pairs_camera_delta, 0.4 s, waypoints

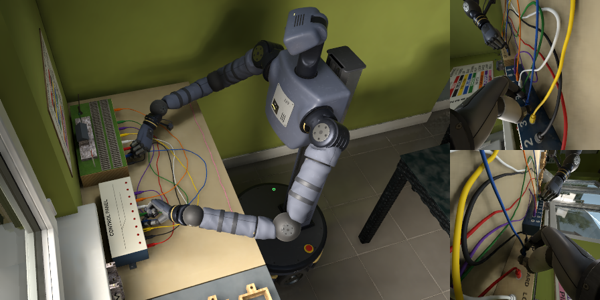R -383 20 1770, -78 58 21, 33 68 -65, 0, tips 16 37 124, 17 55 126, 6 45 63, -10 41 57, -22 42 51. L -285 257 1569, -80 55 24, 31 72 -62, 0, tips 15 -38 123, 17 -58 125, 7 -45 63, -10 -43 56, -22 -42 51. Base. Camera 1413, 5 -65 -76

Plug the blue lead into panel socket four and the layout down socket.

R: position x=-13 y=-2 z=-3 rotation rx=-0.3 ry=-0.2 rz=+0.7 thumb thumb_x=+4 thumb_y=+33 thumb_z=-16 index index_x=+6 index_y=-34 index_z=-20 middle middle_x=+0 middle_y=+0 middle_z=+0 ring ring_x=+0 ring_y=+2 ring_z=-1 little little_x=+0 little_y=+0 little_z=+0 | L: position x=-6 y=+4 z=-3 rotation rx=-0.1 ry=-0.4 rz=-0.1 thumb thumb_x=+5 thumb_y=-34 thumb_z=-18 index index_x=+6 index_y=+34 index_z=-20 middle middle_x=+0 middle_y=+0 middle_z=+0 ring ring_x=+0 ring_y=+0 ring_z=+0 little little_x=+1 little_y=+1 little_z=+1 | base forward=+0 left=+0 turn_left=+0.0
